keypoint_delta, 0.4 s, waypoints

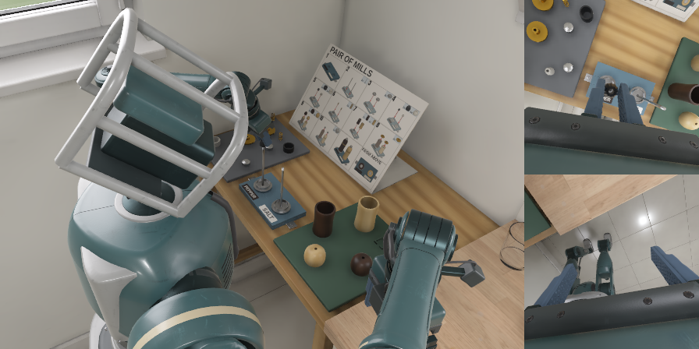R 204 653 394, 0 100 0, 32 0 -95, 110. L 17 785 1044, 33 91 26, 62 0 -78, 21. Base. Camera 977, 1 66 75, 100 -2 0

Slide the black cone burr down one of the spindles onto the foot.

L500572500488501517513501485 B500500500
